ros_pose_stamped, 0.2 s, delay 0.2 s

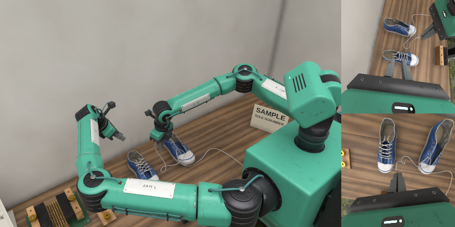R 600 167 210, 12 4 -99, 33 -94 1, 2. L 705 306 271, -1 -58 -82, -100 3 0, 19. Base. Camera -200 650 1073, 67 -46 -59, -58 -81 -3
right_pose: {position: {x: 0.5997, y: 0.1671, z: 0.2095}, orientation: {x: -0.984, y: -0.166, z: -0.063, w: 0.008}}
right_gripper: {position: 0.0017}
left_pose: {position: {x: 0.7047, y: 0.3056, z: 0.2707}, orientation: {x: 0.665, y: -0.683, z: 0.212, w: 0.216}}
left_gripper: {position: 0.0193}
base: {forward: 0.0000, left: 0.0000, turn_left: 0.000}

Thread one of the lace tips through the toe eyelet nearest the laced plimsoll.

right_pose: {position: {x: 0.5362, y: 0.1780, z: 0.1460}, orientation: {x: -0.999, y: -0.019, z: -0.041, w: 0.003}}
right_gripper: {position: 0.0000}
left_pose: {position: {x: 0.7047, y: 0.3085, z: 0.2726}, orientation: {x: 0.665, y: -0.683, z: 0.212, w: 0.217}}
base: {forward: 0.0000, left: -0.0001, turn_left: 0.000}
